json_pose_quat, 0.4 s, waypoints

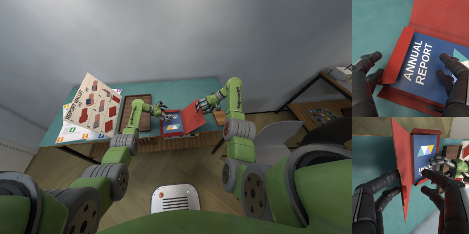R 590 -217 146, -1 61 -79, -1 79 61, 40, tips 19 -28 146, 18 28 147, -18 28 147, -18 -28 147. L 658 11 39, 20 -70 -68, -95 -32 5, 104, tips 18 61 146, 18 -60 147, -18 -60 147, -18 61 146. Base. Head -5 55. Camera 106 -7 783, 57 -5 -82, -9 -100 0
{"right": {"position": [0.590, -0.217, 0.146], "rotation": [0.005, 0.008, -0.946, -0.325], "gripper": 0.040, "thumb": [0.019, -0.028, 0.146], "index": [0.018, 0.028, 0.147], "middle": [-0.018, 0.028, 0.147], "ring": [-0.018, -0.028, 0.147]}, "left": {"position": [0.658, 0.011, 0.039], "rotation": [0.251, 0.752, -0.525, 0.309], "gripper": 0.104, "thumb": [0.018, 0.061, 0.146], "index": [0.018, -0.060, 0.147], "middle": [-0.018, -0.060, 0.147], "ring": [-0.018, 0.061, 0.146]}, "base": [0.000, 0.000, 0.000], "head": [-0.088, 0.959]}

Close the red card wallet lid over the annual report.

{"right": {"position": [0.590, -0.217, 0.145], "rotation": [0.003, 0.009, -0.948, -0.317], "thumb": [0.018, -0.028, 0.147], "middle": [-0.018, 0.029, 0.146]}, "left": {"position": [0.655, 0.011, 0.035], "rotation": [0.251, 0.757, -0.519, 0.309], "gripper": 0.060, "thumb": [0.018, 0.039, 0.147], "index": [0.018, -0.029, 0.146], "middle": [-0.018, -0.029, 0.147], "ring": [-0.018, 0.028, 0.147]}, "head": [-0.090, 0.959]}
